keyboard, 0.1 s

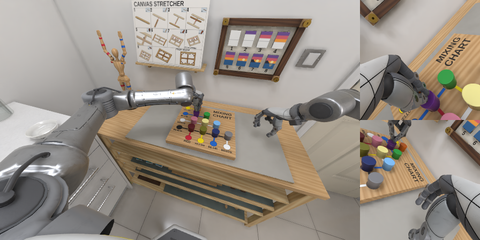R 386 416 398, -1 100 2, -30 -2 95, 50, tips 13 18 134, 26 84 135, 7 84 135, -11 43 71. L 100 443 593, 2 100 2, -61 2 -79, 0, tips 18 -46 134, 26 -55 136, 6 -52 134, -11 -46 60. Base. Camera 531, 0 67 74, 100 0 0

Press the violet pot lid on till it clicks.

L> f4 thumb 0 4 2 index 0 -2 1
